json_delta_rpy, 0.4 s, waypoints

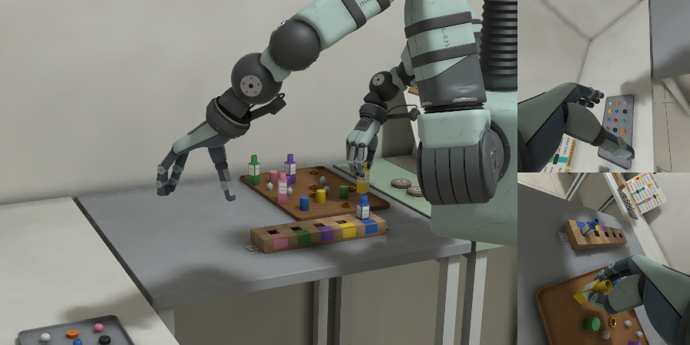R 386 -453 889, 0 -1 -100, 29 96 -1, 15, tips 13 26 104, 20 55 105, 5 54 105, -9 34 53. L 433 288 1053, 0 0 -100, -100 0 0, 81, tips 13 10 103, 18 -89 104, 3 -89 105, -11 -90 102. Base. Camera -109 1373 1444, 36 -89 -29, -92 -38 0

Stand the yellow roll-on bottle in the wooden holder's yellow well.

{"right": {"position": {"x": 0.2, "y": -0.7, "z": 3.7}, "grip": 0.00, "thumb": {"thumb_x": 0.6, "thumb_y": 12.7, "thumb_z": -4.2}, "index": {"index_x": -1.0, "index_y": -6.8, "index_z": -1.9}, "middle": {"middle_x": -0.1, "middle_y": -7.3, "middle_z": -2.8}, "ring": {"ring_x": 0.0, "ring_y": 0.5, "ring_z": -3.4}}, "left": {"position": {"x": 0.3, "y": -0.3, "z": 0.0}}, "base": {"forward": 0.0, "left": 0.1, "turn_left": 0.0}}
